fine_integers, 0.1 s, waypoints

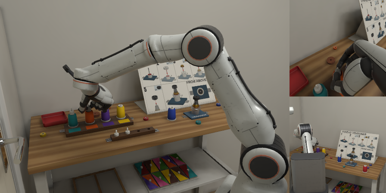R 787 36 942, 57 3 -82, 4 -100 0, 4, tips 25 49 155, 25 83 157, 9 65 89, -15 61 79, -31 60 72. Base. Camera -62 684 1378, 59 -73 -34, -78 -62 -2
78675,3596,94209,-29837,-645,-9354,358,2486,4890,15459,2541,8296,15686,948,6460,8875,-1457,6136,7860,-3140,5957,7159,0,0,0

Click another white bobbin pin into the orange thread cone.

78666,3591,93730,-29847,-609,-9375,704,2506,4592,15458,2546,8558,15685,951,6376,8851,-1457,6136,7760,-3120,5953,7147,-11,-20,1
